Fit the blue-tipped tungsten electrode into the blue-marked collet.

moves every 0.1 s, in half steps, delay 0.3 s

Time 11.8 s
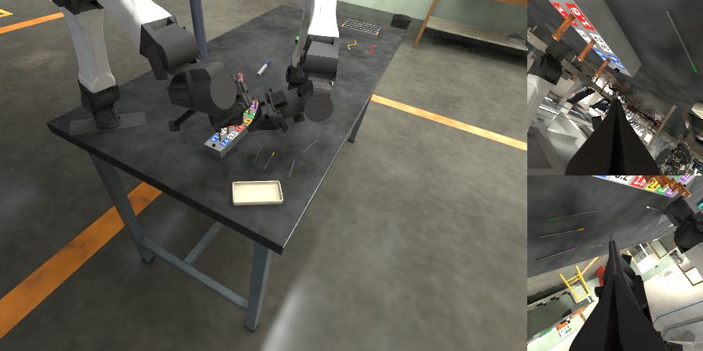C546 R493605388565556552469457585002 L497616395414551494534548419001

hold
hold
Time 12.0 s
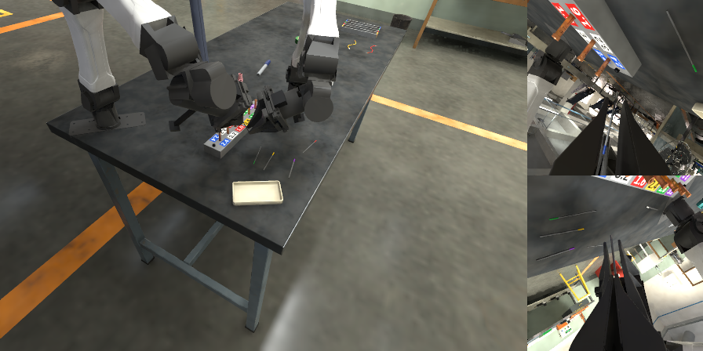C546 R493605388565556552469457585002 L497616395414551494534548419024

R501490498499500498500 L512494495499500504500
R503484490501500496500 L525478492
R500472484497500497500 L546464492496500501500
R498460479493502496500 L559454497497500497500
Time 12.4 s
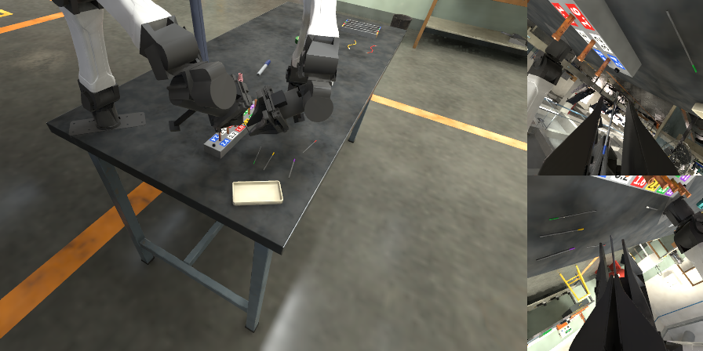C546 R493606388565556552469457585002 L497616395414551494534548419024

R495452488489502501500 L557460518508498492500
R489456501490504508500 L545476549524494488500
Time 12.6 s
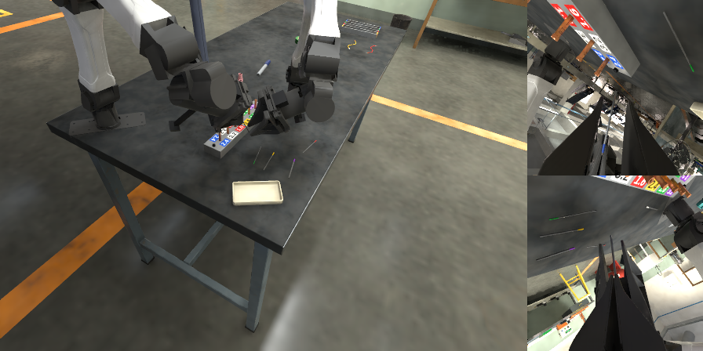C546 R493606387565556551470457585002 L499616394414551494534548419024

R472474519488506522500 L527496569541484480500
R457488536485510531500 L514506576550470470500
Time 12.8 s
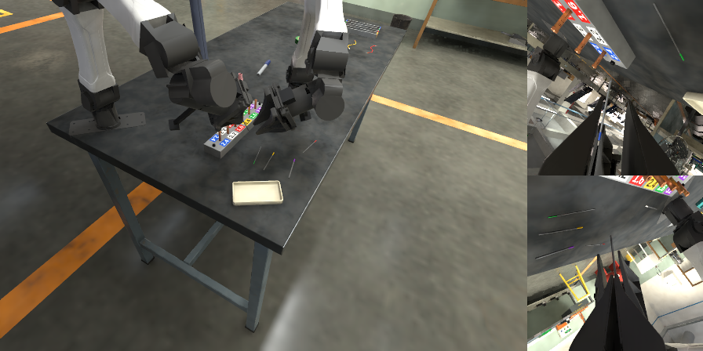C546 R493604387565556551470458585002 L503613393415552492536546418024

R451492543480514536500 L505510574552458462500
R449492544475516539500 L495518573557444459500
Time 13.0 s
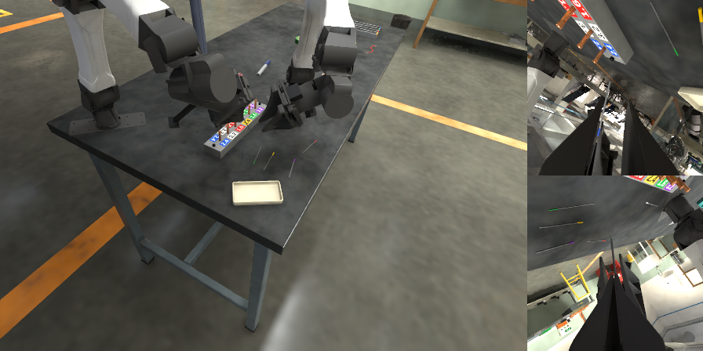C546 R493602386565557550470458586002 L505612394415553493537548421024

R445496541473520538500 L485524562555436459500
R441500534471524540500 L482528549552428462500
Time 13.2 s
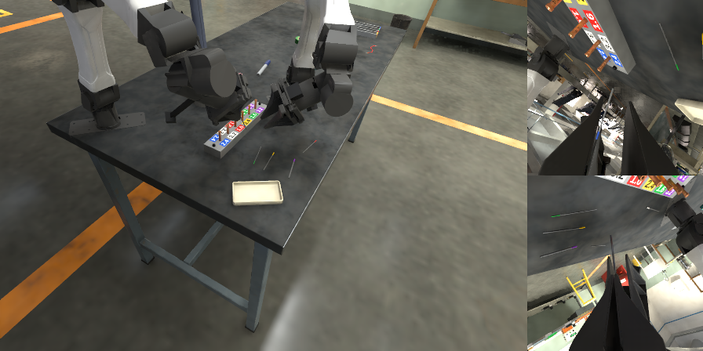C546 R491602388562562548473459587002 L506612399418557494542553426024

R441502527469528539500 L482528535545418465500
R440502523467530537500 L481526524540412467500
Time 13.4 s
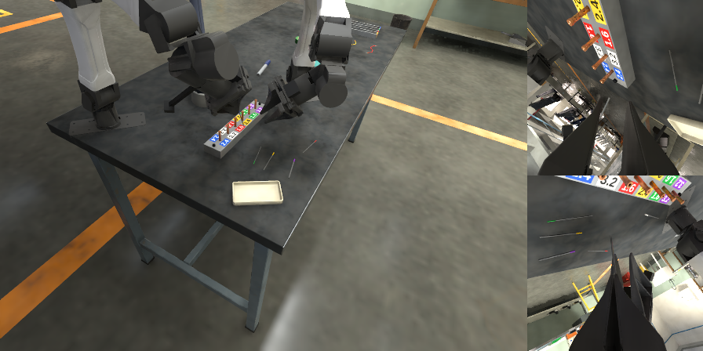C546 R489600391559568544477462590002 L506612404423564495552557437024

R441500519466532532500 L480524513534406474500
R442498513465534528500 L478522504529400479500
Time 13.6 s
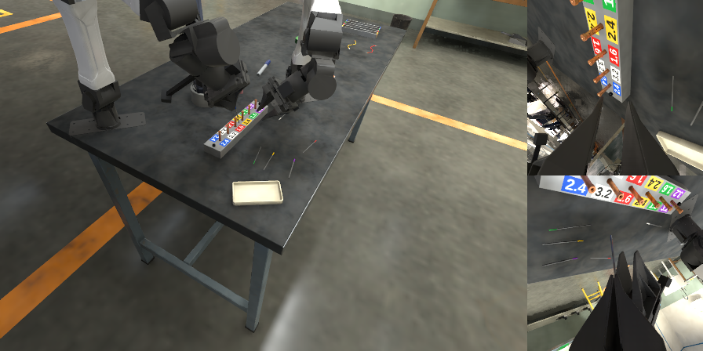C546 R486600394556574538482466592002 L504614409430571493564559450024

R450496507463536521500 L480520497523396485500
R458494501461538514500 L480518490519394491500
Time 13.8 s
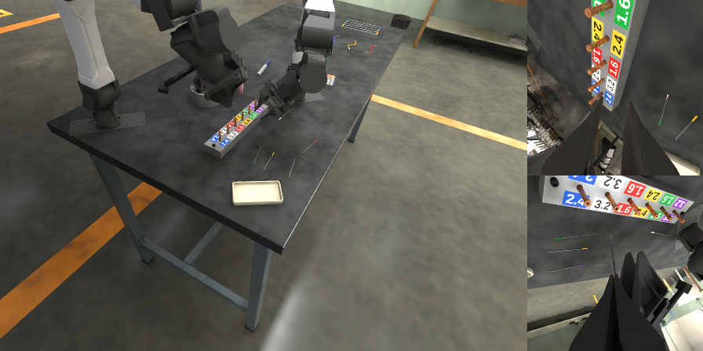C546 R484600396553579530488471595002 L503615412436576489574558466024

R463496498462536510500 L481512485514396495500
R467502493465536507500 L485508477510400501500
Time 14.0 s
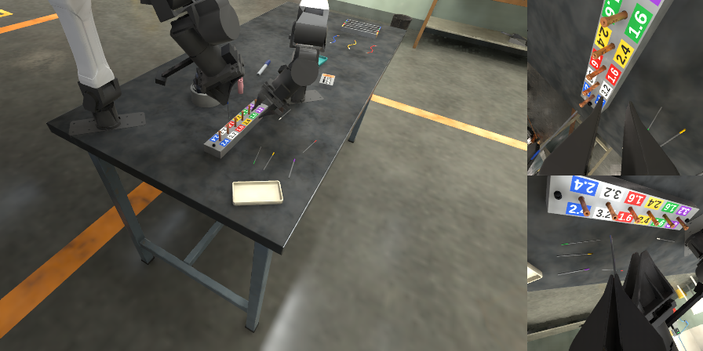C546 R481599398550584522495478597002 L501617414442580484582555484024

R476510489470532504500 L488504474505410504500
R485516486477526502500 L495502474502424507500
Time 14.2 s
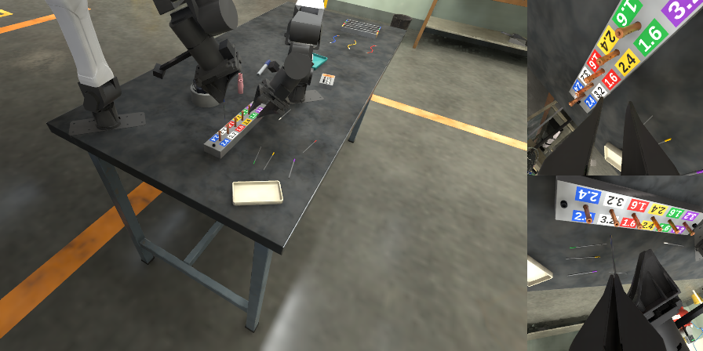C546 R479599399548587513501485599002 L500618415449583477585553503024

R494514486482520499500 L498502477500444506500
hold
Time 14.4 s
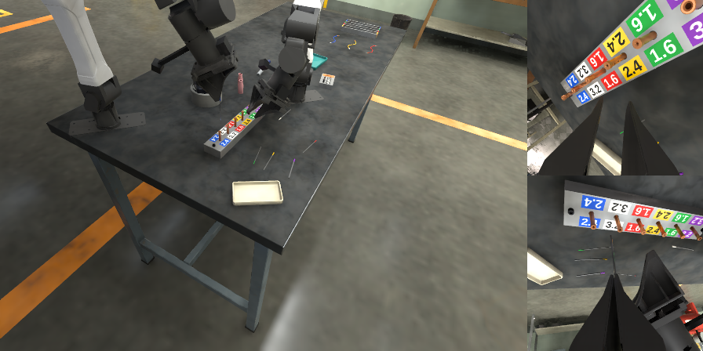C546 R477599400547588504507492599002 L498619415454584470583553520024

hold
L499500489498486501500
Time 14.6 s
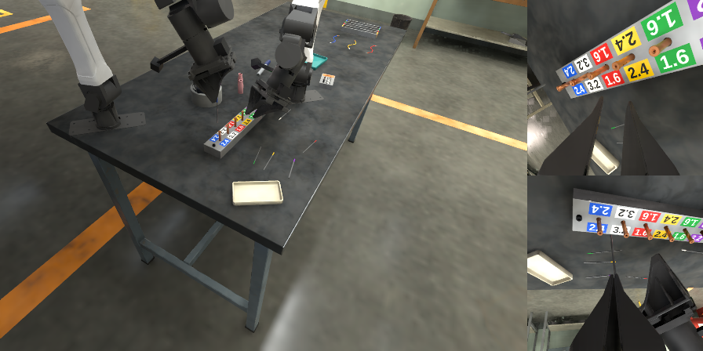C546 R475600399545589497512497599002 L498619414459584464578553533024

hold
hold
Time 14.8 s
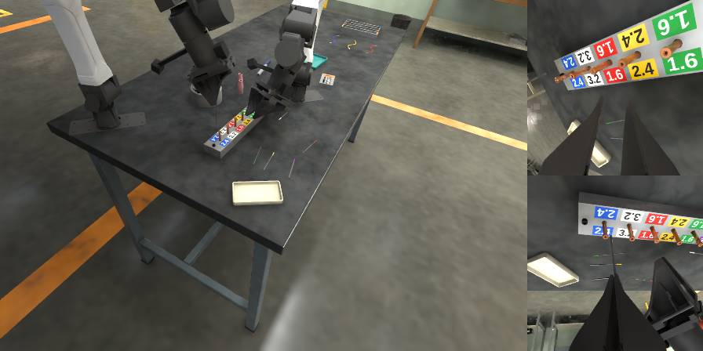C546 R475601398544589494515500599002 L498619413461583461574554540024

hold
hold
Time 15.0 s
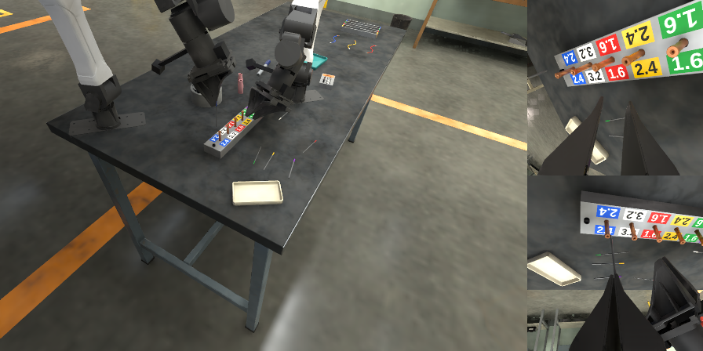C546 R475601398545589492516501599002 L498619412462583460573554542024

R502504499501500496500
R505508497501498496500
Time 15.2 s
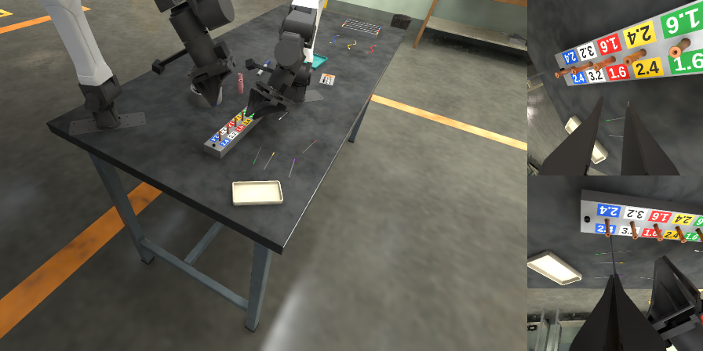C546 R475601398545589492517501599002 L498619412462583459572554543024

R506512493502498494500
R509514490
R509512490502496492500
R509510490
